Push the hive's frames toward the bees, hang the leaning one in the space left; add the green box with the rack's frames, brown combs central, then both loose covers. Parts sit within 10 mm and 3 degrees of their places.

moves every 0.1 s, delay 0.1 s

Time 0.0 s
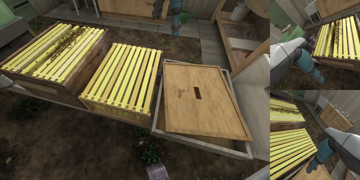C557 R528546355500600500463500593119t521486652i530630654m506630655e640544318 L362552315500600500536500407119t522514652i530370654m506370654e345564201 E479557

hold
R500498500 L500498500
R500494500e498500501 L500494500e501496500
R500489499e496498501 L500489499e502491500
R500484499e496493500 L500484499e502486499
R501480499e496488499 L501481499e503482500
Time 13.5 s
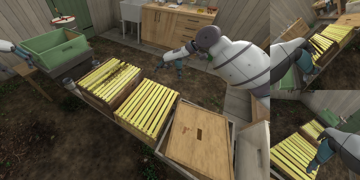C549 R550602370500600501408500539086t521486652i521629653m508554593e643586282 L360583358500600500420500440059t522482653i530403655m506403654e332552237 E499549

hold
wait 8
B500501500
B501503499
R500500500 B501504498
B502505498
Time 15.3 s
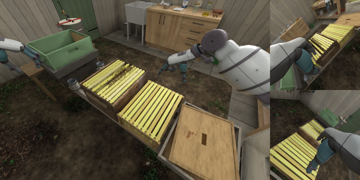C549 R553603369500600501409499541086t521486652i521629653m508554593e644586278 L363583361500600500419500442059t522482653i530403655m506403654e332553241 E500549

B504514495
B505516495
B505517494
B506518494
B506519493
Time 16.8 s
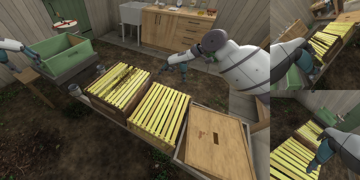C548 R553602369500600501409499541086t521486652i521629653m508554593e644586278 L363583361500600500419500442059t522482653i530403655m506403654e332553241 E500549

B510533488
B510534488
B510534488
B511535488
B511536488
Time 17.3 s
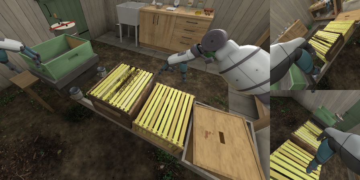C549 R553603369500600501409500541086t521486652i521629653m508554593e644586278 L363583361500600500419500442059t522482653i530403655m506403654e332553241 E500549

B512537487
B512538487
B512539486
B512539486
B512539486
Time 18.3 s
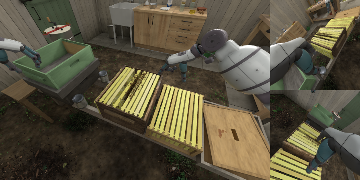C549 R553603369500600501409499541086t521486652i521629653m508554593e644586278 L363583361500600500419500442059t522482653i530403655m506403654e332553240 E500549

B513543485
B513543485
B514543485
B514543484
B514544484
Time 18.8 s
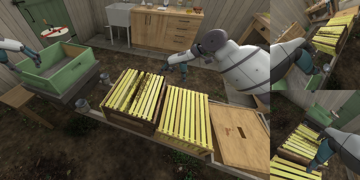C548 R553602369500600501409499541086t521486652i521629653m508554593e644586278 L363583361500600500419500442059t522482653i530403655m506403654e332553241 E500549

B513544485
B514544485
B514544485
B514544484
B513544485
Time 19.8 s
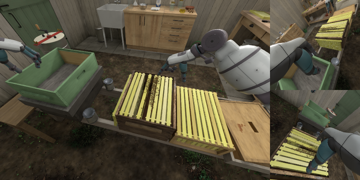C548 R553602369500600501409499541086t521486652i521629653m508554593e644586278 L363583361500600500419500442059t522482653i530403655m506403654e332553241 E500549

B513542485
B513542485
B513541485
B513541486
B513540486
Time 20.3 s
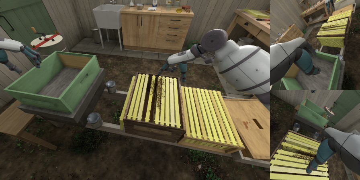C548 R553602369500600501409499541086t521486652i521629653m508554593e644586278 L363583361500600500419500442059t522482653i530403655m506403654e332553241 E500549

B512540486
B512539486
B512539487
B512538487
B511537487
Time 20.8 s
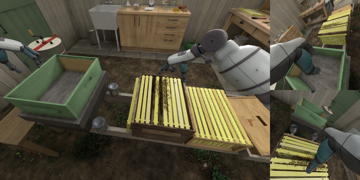C548 R553602369500600501409499541086t521486652i521629653m508554593e644586278 L363583361500600500419500442059t522482653i530403655m506403654e332553241 E500549

B511536487
B511535488
B511535488
B510534488
B510533488
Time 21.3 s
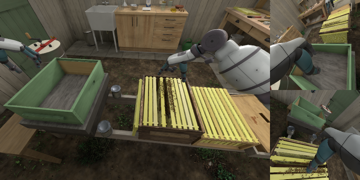C549 R553602369500600501409499541086t521486652i521629653m508554593e644586278 L363583361500600500419500442059t522482653i530403655m506403654e332553241 E500549

B510531489
B510530490
B509529490
B508528490
B508527490
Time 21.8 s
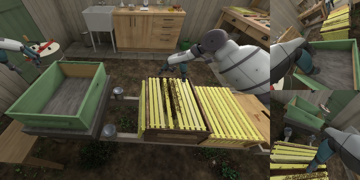C549 R553603369500600501409500541086t521486652i521629653m508554593e644586278 L363583361500600500419500442059t522482653i530403655m506403654e332553240 E500549

B508526491
B508525492
B507524492
B507523492
B506521492
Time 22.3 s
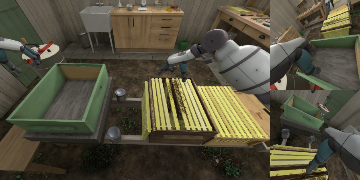C549 R553603369500600501409500541086t521486652i521629653m508554593e644586278 L363583361500600500419500442059t522482653i530403655m506403654e332553240 E500549

B506519493
B505518494
B505517495
B505516495
B505514495
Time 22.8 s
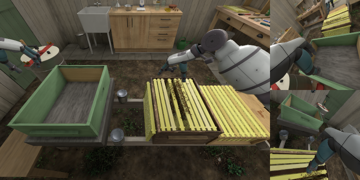C549 R553603369500600501409500541086t521486652i521629653m508554593e644586278 L363583361500600500419500442059t522482653i530403655m506403654e332553240 E500549

B504513495
B503511496
B503510496
B503509497
B502507498
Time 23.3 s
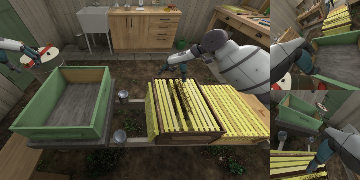C549 R553603369500600501409500541086t521486652i521629653m508554593e644586278 L363583361500600500419500442059t522482653i530403655m506403654e332553241 E500549

B501505498
B501504498
hold
hold
hold
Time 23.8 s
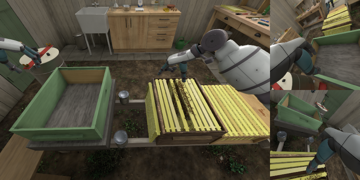C549 R553602369500600501409500541086t521486652i521629653m508554593e644586278 L363583361500600500419500442059t522482653i530403655m506403654e332553241 E500549

hold
hold
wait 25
R493508501500496499500
R486517502500492498500
R478527503499487496500
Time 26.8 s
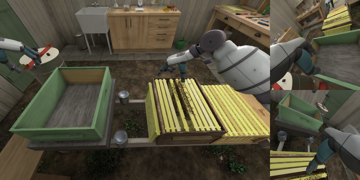C548 R551605369500600501407500538086t521486652i521629653m508554593e643586279 L363583361500600500419500442059t522482653i530403655m506403654e332553241 E500549

R473533504499484495500
R470540504499482495500
R470545504499482495500
R474549503499485496500
R478552502499487496500
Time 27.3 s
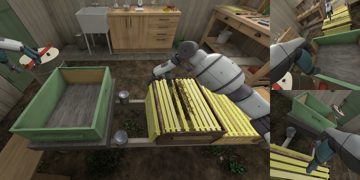C549 R538624371508600500401508510086t521486652i521629653m508554593e631594288 L363583361500600500419500442059t522482653i530403655m506403654e332553241 E500549

R485555501500491497500
R489556501500494498500
R495555501500497499500
R498552500e493515493
R499544500e496512493
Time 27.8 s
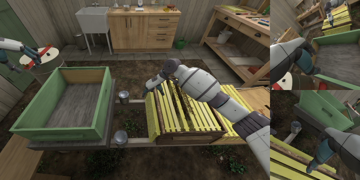C549 R532652372512599500401512497086t521486652i521629653m508554593e621604290 L363583361500600500419500442059t522482653i530403655m506403654e332553241 E500549

R500535500
R500525500
R500519500
R500516500
R501517499
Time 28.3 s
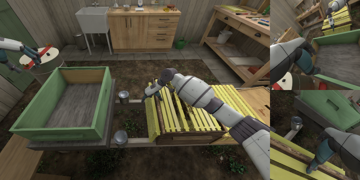C549 R532666372513599501401513498088t521484651i521629653m508554593e618608288 L363582361500600500419500442059t522482653i530403655m506403654e332553241 E500549

R508517499500499501500
R516515500t501506502
R523514501t501508503
R526514501t502507502
R526513500t502508502
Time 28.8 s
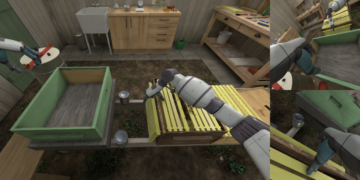C548 R537668373517598502402517497089t520483650i521629653m508554593e620608288 L363583361500600500419501442059t522482653i530403655m506403654e332553241 E500549

R525513500t503508503
R524514499
R524515499
R519516499t504501500
Rt505501501
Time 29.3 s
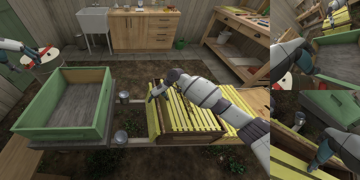C548 R546667373518598502402518497084t519488652i521629653m508554593e625606286 L363583361500600500419501442059t522482653i530403655m506403654e333553241 E500549

Rt506502501
hold
Rt506502501
Rt506502501
Rt506502501
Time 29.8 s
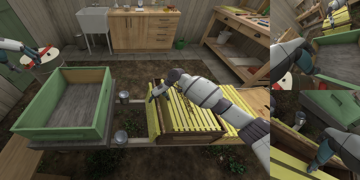C548 R546667373518598502402518497085t520487652i521629653m508554593e625606285 L363583361500600500419501442059t522482653i530403655m506403654e333553241 E500549

Rt507502500
R506514499t504507502i500491502
R504508499t502510502i500488502
R503501499t501513502i500487501
R501494500t502516501i500489500
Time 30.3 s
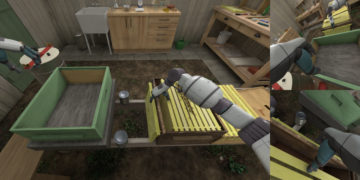C548 R547667373518598502402518497078t520489652i522619654m508554593e625606285 L363583361500600500419500442059t522482653i530403655m506403654e332553241 E500549

R498488500t502516501i500490500
R494480500t501515501i500490500
R492473499500501501500t500511500i500489500
R485470498500500496500t500511500i500489500e498488512
R478474498500500492500t500511500i500489500
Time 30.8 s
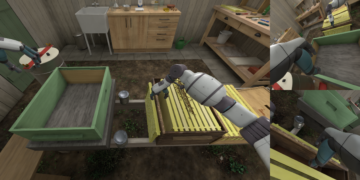C549 R544657372514599501401514497048t521510653i522602654m508554593e626604285 L363582361500600500419500442059t522482653i530403655m506403654e332553241 E500549

R473485498500500488500t500511500i500490500
R472497497500500486500t500510500i500495500
R471503496500500485500t500509500i500496500
R472505497500500486500t500497500i500499500
R476514497500500486500t500505499i501490499m500500499
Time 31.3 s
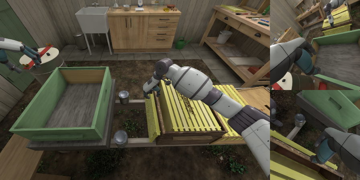C549 R531653371536593502407536497027t521525653i522591655m508554593e617601295 L363583361500600500419500442059t522482653i530403655m506403654e332553241 E500549

R481523497500500488500t500499500i500499500m501500500
R489528498501500492500t500504500i500498500
R497527499501500496500t500503500i500497500
R502523499t501516497i502483496m500500497
R503517500t500501500i500501500m499500500
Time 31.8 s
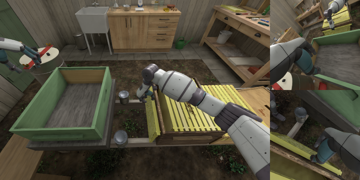C549 R526664370550587502413550498021t521528653i523585654m509554593e606604301 L363583361500600500419500442059t522482653i530403655m506403654e332553240 E500549

R502510500500500500500t500498501
hold
hold
hold
R504510500
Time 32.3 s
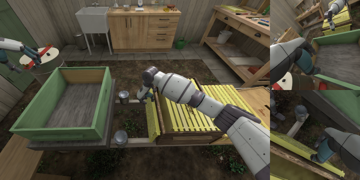C549 R526667370550587502413550498021t521529653i523587654m508554593e606605300 L363583361500600500419500442059t522482653i530403655m506403654e332553241 E500549

R508519500
R510522500
R507516501
R504513500e502501498
R501511499
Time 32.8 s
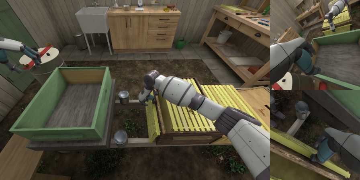C549 R529675370550587502413550498022t521529653i523587654m508554593e606607298 L363583361500600500419500442059t522482653i530403655m506403654e332553240 E500549

R497507500
R492507499
R490506500
R489504500t500506499
R489502499t500508499
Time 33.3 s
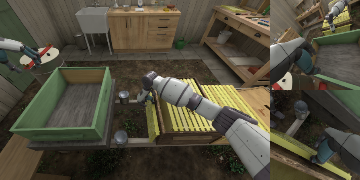C548 R526677370550586502414551498028t522523654i523587654m508554593e604608299 L363583361500600500419500442059t522482653i530403655m506403654e332553241 E500549

R491500499t500509499
R497495500t500509499
R504492500t500508499
R511493500t500505500
R515497500t500499500
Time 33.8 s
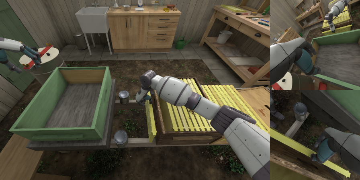C549 R524674369550587502414550498018t521533652i523587654m508554593e603607300 L363583361500600500419500442059t522482653i530403655m506403654e332553240 E500549

R514502501t500496501
R512507501
R507512500t500497500
R502514500
R498509500500500503500t500499500
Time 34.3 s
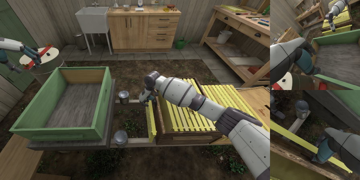C549 R530677370550587502413550498021t521529653i523587654m508554593e607607298 L363583361500600500419500442059t522482653i530403655m506403654e332553240 E500549

R497503500500500508500
R497498500500500513500
R496496499499500516500
R495495499499500518500
R494495500500500518500
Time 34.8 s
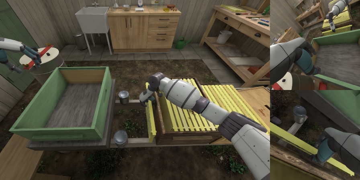C549 R527678370533595501406533497022t521528653i523587654m508554593e610610293 L363583361500600500419500442059t522482653i530403655m506403654e332553241 E500549

R494495500500500518500
R496495500500500516500
R498497500499500513500
R498499500500500509500
R498500500500500505500
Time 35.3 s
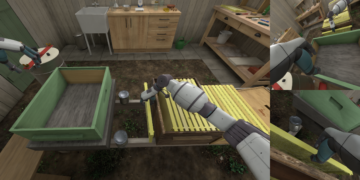C549 R524676370506600500400506497022t521528653i523587654m508554593e614613286 L363583361500600500419500442059t522482653i530403655m506403654e332553241 E500549

hold
hold
hold
hold
hold
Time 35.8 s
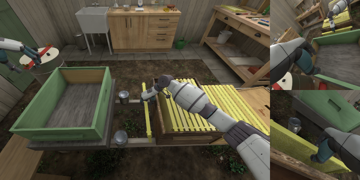C549 R524675370503600501400503497022t521528653i522588654m508554593e614614285 L363583361500600500419500442059t522482653i530403655m506403654e332553241 E500549

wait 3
R500501500t500504500i500498500
Rt500505500i500496500
Rt500505500
Rt500504500i500496500
Rt500504500i500496500
Rt500504500i500496500
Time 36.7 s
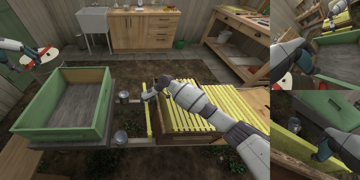C549 R524676370503600501400503497015t521534653i523584655m508554593e614614285 L363583361500600500419500442059t522482653i530403655m506403654e332553241 E500549

Rt500504500i500496500
R500499500t500504500i500496500
Rt501505499i501495499
Rt502519494i503481494m500500497
Rt504532487i506469487m500499496
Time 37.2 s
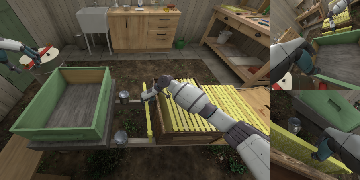C549 R524676370503600501400503497009t521538654i523580655m508554593e614614285 L363583361500600500419500442059t522482653i530403655m506403654e332553241 E500549

Rt504535485i506465485m500500496
Rt503535485i505464484m500500496
Ri503464484m500500496
Rm500500496
R500498499t503535485m500500496e502496502
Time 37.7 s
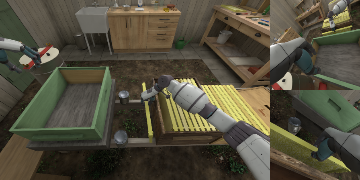C549 R524676370503600501400503498006t522541653i526579655m508554586e614614285 L363583361500600500419500442059t522482653i530403655m506403654e332553240 E500549

hold
Rt505535485m501500496
R499499500
hold
Rt507535485m500502498
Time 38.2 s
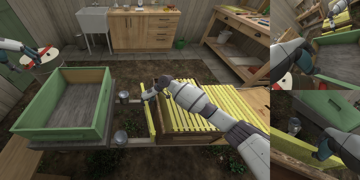C549 R524676369503600501400503497006t520541653i525579654m509554580e615614285 L363583361500600500419500442059t522482653i530403655m506403654e332553240 E500549

R500497500
R500493500
R500487500
R500480500
R500471500
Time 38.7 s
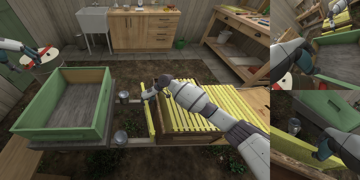C549 R523674370503600501400503497007t520541653i525579654m509556578e615613285 L363583361500600500419500442059t522482653i530403655m506403654e332553240 E500549

R500461500
R501453500
R501447500499500501500
R501443500499500502500t508535485i505465485
R502442500499500502500
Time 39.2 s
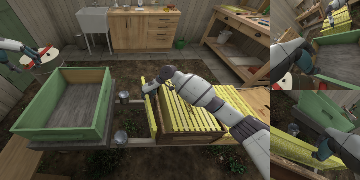C549 R524654370503600501400503497007t520541653i525579654m509556578e619607288 L363583361500600500419500442059t522482653i530403655m506403654e332553240 E500549

R503442500500500503500e510480509
R503442500500500503500e510480509
R503442500500500504500e508481509
R504441501499500504500e506481510
R504442500499500504500e504480510
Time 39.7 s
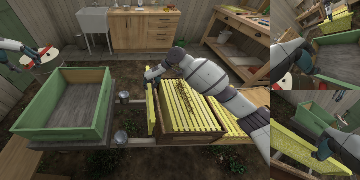C549 R525624369497600501400497497007t523540653i524579654m509556578e623598292 L363583361500600500419500442059t522482653i530403655m506403654e332553240 E500549

R511445501499500503500e507480508
R522451502499500503500
R535466503
R545484504500500501500
R546499503
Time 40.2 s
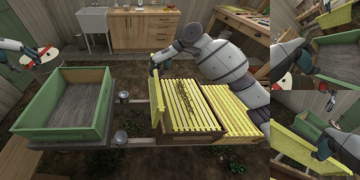C549 R533599370492600500400492497007t523540653i524579654m509556578e629588294 L363583361500600500419500442059t522482653i530403655m506403654e332553240 E500549

R542505503
R531504502
R521503502
R512502501
R505500500
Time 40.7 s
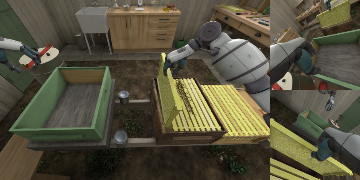C549 R552600372491600500400491497007t523540653i524579654m509556578e636586287 L363583361500600500419500442059t522482653i530403655m506403654e332553240 E500549

hold
R500498500
Rt503535485
hold
hold
